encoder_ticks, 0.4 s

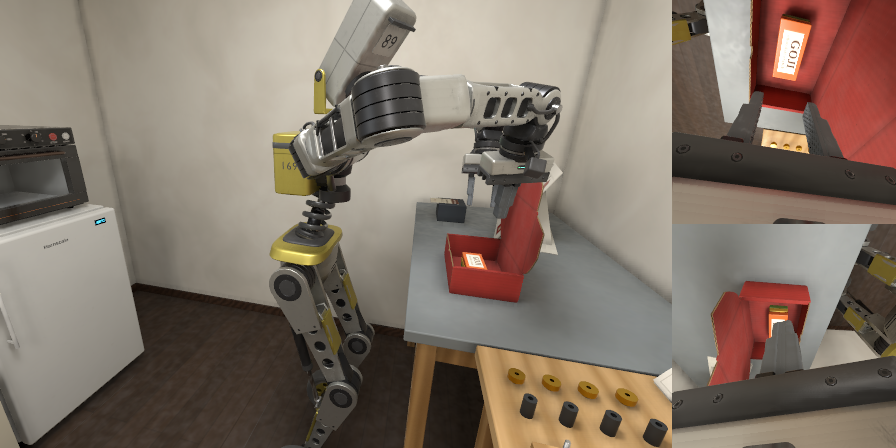R joints 118 52 -108 101 120 -81 117, 436 -196 240, -2 27 -96, -95 -31 -6, 0. L joints 108 23 -99 96 -70 74 -21, 432 4 208, 1 -24 -97, 100 -2 1, 46. Torso joints 435. Base. Camera 279 -882 418, -25 91 -32, 96 27 2
3393,2642,819,3192,3408,1122,3376,0,3273,2307,925,3136,1255,2888,1812,46,435,0,0,2048

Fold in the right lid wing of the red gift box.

3359,2552,816,3015,3463,1150,3405,0,3356,2303,973,3021,1333,3041,1707,37,436,0,0,2048
